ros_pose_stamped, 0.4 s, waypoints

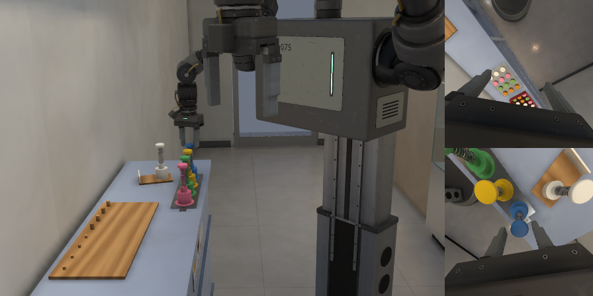R -44 -717 150, 0 0 -100, 37 -93 0, 52. L 576 236 524, 0 0 -100, 0 100 0, 110. Base. Camera 1051 741 657, -63 -73 -28, -75 66 -3
right_pose: {position: {x: -0.0438, y: -0.7172, z: 0.1503}, orientation: {x: -0.982, y: -0.188, z: -0.002, w: 0.001}}
right_gripper: {position: 0.0521}
left_pose: {position: {x: 0.5758, y: 0.2356, z: 0.5243}, orientation: {x: 0.000, y: -1.000, z: 0.000, w: 0.000}}
left_gripper: {position: 0.1100}
base: {forward: 0.0000, left: 0.0000, turn_left: 0.000}

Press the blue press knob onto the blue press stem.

right_pose: {position: {x: -0.0568, y: -0.7062, z: 0.2358}, orientation: {x: -0.982, y: -0.188, z: -0.001, w: 0.000}}
right_gripper: {position: 0.0895}
base: {forward: -0.0001, left: 0.0000, turn_left: 0.000}
